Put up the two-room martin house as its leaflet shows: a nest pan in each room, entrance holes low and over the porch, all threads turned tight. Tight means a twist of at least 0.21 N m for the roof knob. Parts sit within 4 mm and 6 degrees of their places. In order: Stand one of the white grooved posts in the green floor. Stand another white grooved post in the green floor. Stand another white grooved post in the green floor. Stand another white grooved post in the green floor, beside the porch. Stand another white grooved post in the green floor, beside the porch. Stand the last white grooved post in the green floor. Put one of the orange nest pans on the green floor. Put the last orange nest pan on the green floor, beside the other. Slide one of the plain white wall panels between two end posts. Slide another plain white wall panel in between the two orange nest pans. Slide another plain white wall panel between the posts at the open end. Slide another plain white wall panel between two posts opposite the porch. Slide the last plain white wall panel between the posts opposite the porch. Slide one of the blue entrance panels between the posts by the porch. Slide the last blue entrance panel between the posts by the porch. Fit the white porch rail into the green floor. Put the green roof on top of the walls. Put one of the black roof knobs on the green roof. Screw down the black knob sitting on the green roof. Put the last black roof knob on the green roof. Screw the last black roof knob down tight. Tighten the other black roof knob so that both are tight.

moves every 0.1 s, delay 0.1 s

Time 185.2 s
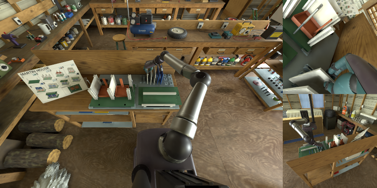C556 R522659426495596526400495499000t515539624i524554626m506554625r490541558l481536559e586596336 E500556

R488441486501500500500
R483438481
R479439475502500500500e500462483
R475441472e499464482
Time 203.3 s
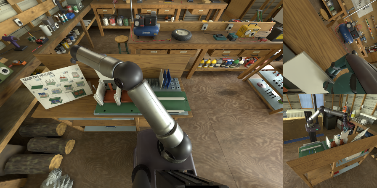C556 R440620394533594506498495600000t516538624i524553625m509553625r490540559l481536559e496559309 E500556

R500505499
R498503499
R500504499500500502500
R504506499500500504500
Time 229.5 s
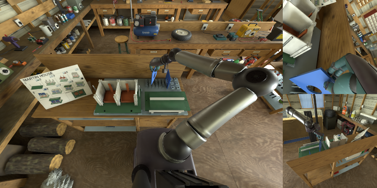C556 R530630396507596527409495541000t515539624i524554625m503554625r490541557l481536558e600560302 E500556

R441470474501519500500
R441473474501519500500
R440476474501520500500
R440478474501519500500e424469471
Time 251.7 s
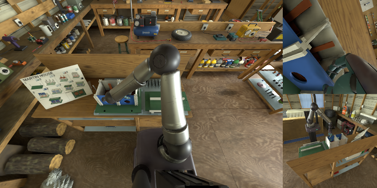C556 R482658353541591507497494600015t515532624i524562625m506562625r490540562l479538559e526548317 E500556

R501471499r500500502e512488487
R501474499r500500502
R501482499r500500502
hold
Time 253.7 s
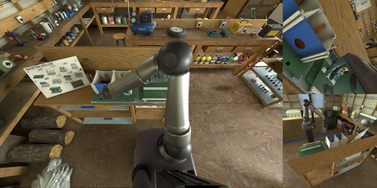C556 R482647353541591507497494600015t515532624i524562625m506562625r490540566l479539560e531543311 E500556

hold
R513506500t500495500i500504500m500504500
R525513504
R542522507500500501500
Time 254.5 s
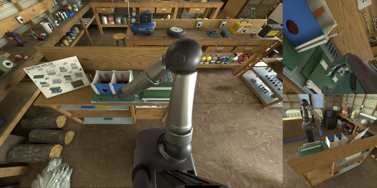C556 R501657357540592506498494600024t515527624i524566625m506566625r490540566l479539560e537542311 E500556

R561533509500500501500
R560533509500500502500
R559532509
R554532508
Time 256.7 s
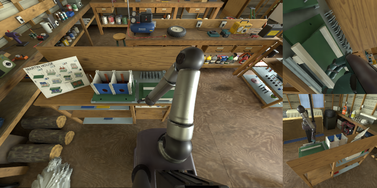C556 R537687363537593505498495600024t515527624i524566625m506567625r490540566l479539560e553558328 E500556

Rt500504500i500496500m500495500
Rt500504500i500496500m500495500
Ri500496500m500495500
Rt500503500i500495500m500495500
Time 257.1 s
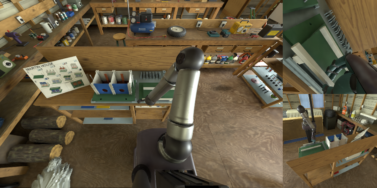C556 R537687364537593505498495600015t515531624i524562625m506562625r490540566l479539560e553558328 E500556

Rt500499500i500499500m500499500
Rt501508498i499498499m500498499r500500499l500500499
Rt501516495i498495498m499494497r500500497l501500497
Rt502521493i498492497m499492496
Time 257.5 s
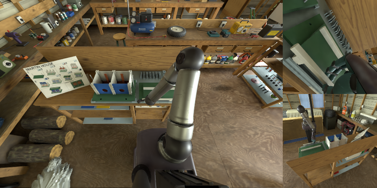C556 R537687364537593506498495600011t515532624i524559625m506559625r490540566l479539560e553557328 E500556

R500495499t502518493i499491496m499491495r500500497l501501497
R500487499t502518493i499490496m500490495r500500497l501500497
R493480499r500500497l500500498
R482476499i498491497r500500497l500500498
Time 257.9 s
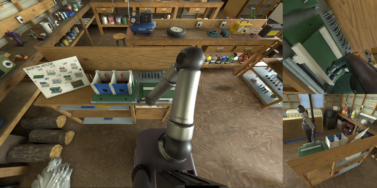C556 R537686363537593505498495600009t515535624i524558625m506558625r490540562l479539556e553556327 E500556

R465480499501500500500
R451487500502500500500r500501497l500501498e474501502
R440493500503500500500e468510510
R437497500503500500500
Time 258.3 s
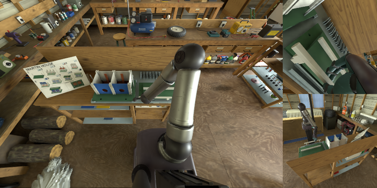C556 R527679364537593507498494600009t515535624i523558625m507558625r490540559l479540554e548552324 E500556

R436498499503500499500r500501498l500501498
R436498499504500499500
R436497499
R436497499504500500500r499502499l500501500e461519507
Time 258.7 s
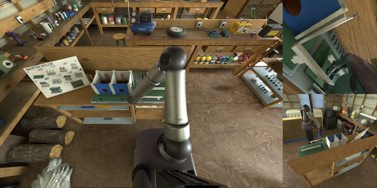C556 R508678364538592509498490600009t515535624i523558625m507558625r490541557l478541552e535557328 E500556

R436497499e462521506
R436498499504500500500e461522504
R436497499e459523501
R436497499504500500500e459523498
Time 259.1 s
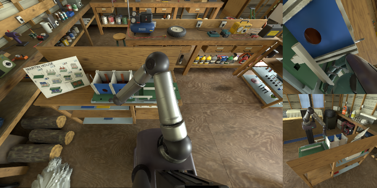C556 R482677365538591513499486599009t515535624i523558625m507558625r490543556l478542551e521564330 E500556

R436497499504500500500e459524496
R436497499e458526494
R437497499503500500500e458527492
R437497499504499500500e458528489
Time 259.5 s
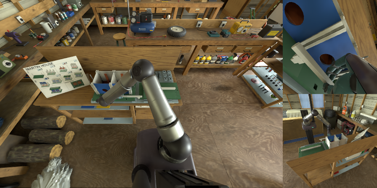C556 R463677365539591517499482598009t515535624i523558625m507558625r490543556l478542551e507572329 E500556

R441498499e460529487
R446499499503500501500e463529486
R459503500503500501500e471526488
R475509500
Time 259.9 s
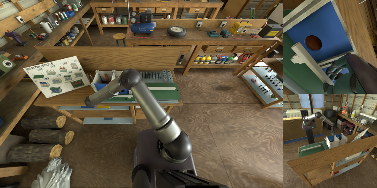C556 R439676365539590520498479598009t515535624i523558625m507558625r490543556l478542551e493582325 E500556

R488511499
R496507499
hold
R501500499
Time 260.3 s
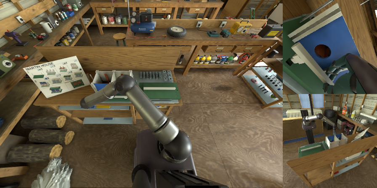C556 R432679365539590522498477597009t515535624i523558625m507558625r490543556l478542551e488587323 E500556

hold
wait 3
R502498499
hold
hold
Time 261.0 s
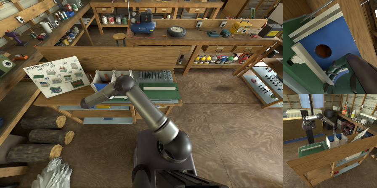C556 R432680365539590522498477597009t515535624i523558625m507558625r490543556l478542551e488588323 E500556

hold
Rt501518494l501499503
hold
hold
Rl501499502
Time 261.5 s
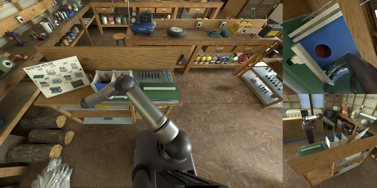C556 R432679365539590522498477597009t515534624i523558625m507558625r490543556l478541553e488587323 E500556

hold
hold
Rl501499501
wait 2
R501504500498501500500
R501508502496501500500
R501509502
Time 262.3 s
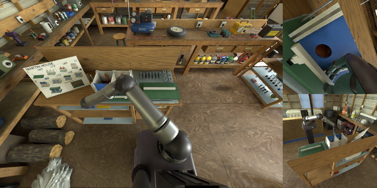C556 R432680366539590521499478598009t515534624i523558625m507558625r490543556l479539555e488588323 E500556

R501506501
R502502499
hold
R501499499
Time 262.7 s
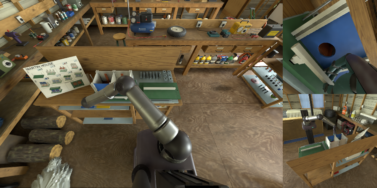C556 R432683366539590518499481598009t515534624i523558625m507558625r490543556l479539555e488590324 E500556

R500499499
R500500498
R501500497499500500500
R502500500494500500500
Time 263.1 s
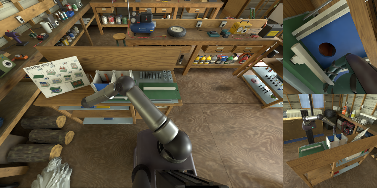C556 R432683366539590518499481598009t515534624i523558625m507558625r490543556l479539555e488590324 E500556

R501501503489500500500
R501502506486500500500
R501503506487500500500
R501501504
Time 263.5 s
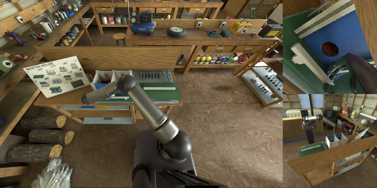C556 R432684367539592507499493600009t515534624i523558625m507558625r490543556l479539555e490590326 E500556

hold
hold
R501499499500500501500
hold
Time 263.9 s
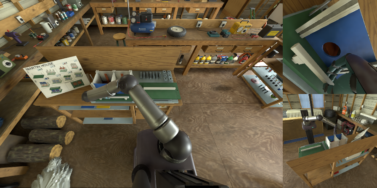C556 R432684367539592502499498600009t515534624i523558625m507558625r490543556l479539555e491591327 E500556

hold
R502503499
R502507499501500500500
R502507499
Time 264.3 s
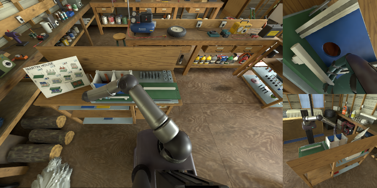C556 R432684367538592502499498600009t515534624i523558625m507558625r490543556l479539555e491591327 E500556

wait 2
Rt501514496i499493498m499493497l500499501
Rt500505499i500498499m500497499
Rt500499500i500501500m500501500l500501500
Rt500497500i500503500m500503500l500501499
Rt500495500i500505500m500505500
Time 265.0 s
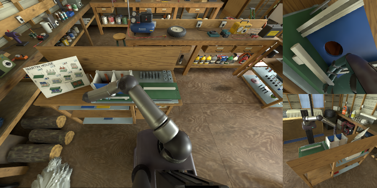C556 R432686368538592503499497600011t515533624i524559625m507559625r490544556l478539556e491592327 E500556

Rt500491500i500510500m500510500r500500503l501500502
Rt500493500i500508500m500508500r500499505l501499502
Rr500497507l501499502
Rt501499500r500499504l500500502
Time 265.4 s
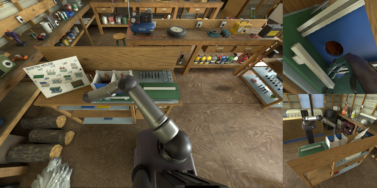C556 R432686367538592503499497600026t514526624i524567625m507567625r490543557l478539556e491592327 E500556

Rr500498504
R501497499r500499503
R501489498r500499503l501500501e502497501
R503478496e506489501
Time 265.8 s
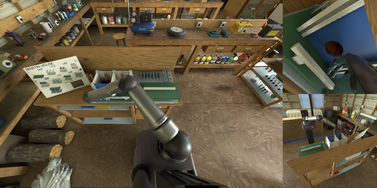C556 R432686367538592503499497600030t515524624i524569625m507569625r490540564l478539559e491592327 E500556

R513469490e514476502
R524467482e521465502
R539472474e529459503
R550481468500500501500e534458502
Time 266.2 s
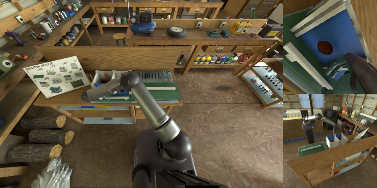C556 R434679366538592503499497600030t515524624i524569625m507569625r490540566l479539560e495584328 E500556

R558487467500500502500e538460501
R563490470e540462500
R566492478500500502500e542465499
R568493486e544468498
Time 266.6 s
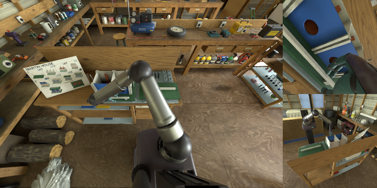C556 R453672354536593504499496600030t515524624i524569625m507569625r490540566l479539560e508570328 E500556

R569495496500500502500e546471497
R569496504e547474495
R569498510500501502500e547476493
R568499513e546478491
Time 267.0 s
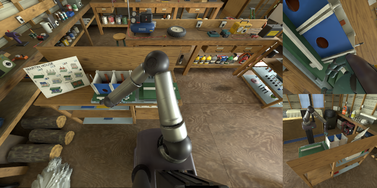C556 R476671352534594505499495600030t515524624i524569625m507569625r490540566l479539560e524559327 E500556

R568498515500500502500e546479489
R568498515e545481486
R568498515500500502500e544482484
R568499515e542484482
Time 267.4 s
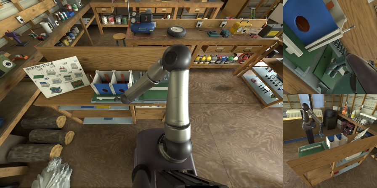C556 R500670357532595505499495600030t515524624i524569625m507569625r490540566l479539560e540551323 E500556

R566499517500500502500e540487482
R565500521500500502500
R561502529
R557503537501500502500
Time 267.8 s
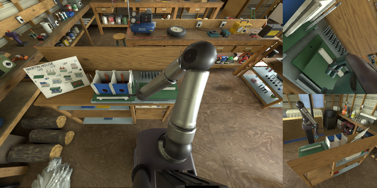C556 R522670363530595504499496600030t515524624i524569625m507569625r490540566l479539560e554546317 E500556

R551505545501500502500
R545506549501500502500
R539507551501500502500
R534507549
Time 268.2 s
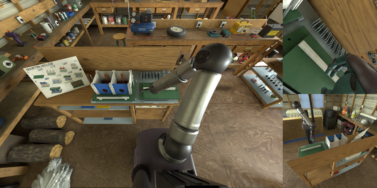C556 R539672376528596505499496600030t515524624i524569625m507569625r490540566l479539560e564548316 E500556

R526509540501500501500
R518510528501500501500
R509508515
hold
